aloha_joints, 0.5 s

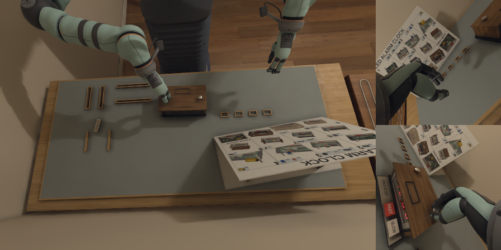R joints 79 48 -69 104 73 -74 71, 544 -52 105, 0 0 -100, 88 48 0, 7, tips 13 30 104, 20 49 105, 5 49 105. L joints 82 99 -84 128 73 -53 75, 466 322 136, 0 0 -100, -100 9 0, 21, tips 13 -22 105, 20 -56 106, 5 -56 105. Torso joints 217. Base. Camera 813 46 682, -27 -3 -96, 5 100 -5
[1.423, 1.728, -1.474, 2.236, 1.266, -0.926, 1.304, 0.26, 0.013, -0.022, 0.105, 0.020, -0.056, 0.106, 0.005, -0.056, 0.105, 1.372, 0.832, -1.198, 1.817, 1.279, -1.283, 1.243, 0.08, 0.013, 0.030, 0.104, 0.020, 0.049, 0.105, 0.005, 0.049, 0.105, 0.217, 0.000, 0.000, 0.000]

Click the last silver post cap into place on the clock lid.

[1.423, 1.726, -1.474, 2.234, 1.268, -0.926, 1.303, 0.26, 0.013, -0.022, 0.105, 0.020, -0.056, 0.106, 0.006, -0.056, 0.105, 1.360, 0.826, -1.201, 1.808, 1.262, -1.272, 1.238, 0.00, 0.013, 0.040, 0.101, 0.019, 0.044, 0.103, 0.005, 0.044, 0.103, 0.217, 0.000, 0.000, 0.000]
